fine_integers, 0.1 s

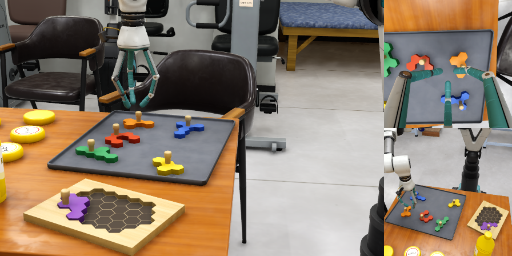R 647 -292 84, 0 0 -100, -58 -82 0, 30, tips 0 -21 200, 19 11 200, -18 10 199. Camera 291 1029 478, 14 -94 -32, -99 -16 1
64687,-29230,8397,-29905,9542,9,2955,0,-2106,19960,1864,1082,19971,-1813,1043,19932

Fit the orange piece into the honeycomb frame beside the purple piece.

64651,-33235,7776,-29578,10637,-76,2965,0,-2111,19956,1876,1080,19965,-1826,1041,19927
